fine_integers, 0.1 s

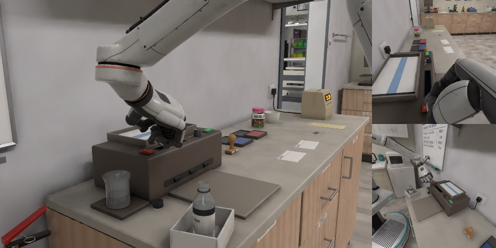R 576 356 172, 52 23 -82, 41 -91 1, 0, tips 43 76 121, 24 77 179, 8 64 116, -14 57 109, -35 56 105. Camera -271 380 394, 97 -14 -21, -15 -99 -2
57587,35552,17153,-28251,-6112,-8832,0,4289,7608,12061,2380,7674,17911,769,6399,11558,-1436,5743,10921,-3497,5598,10482

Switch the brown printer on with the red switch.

57625,35514,17146,-28260,-6114,-8852,0,3307,6567,11586,2380,7274,17811,781,6189,10621,-1436,5543,9921,-3181,5499,8651
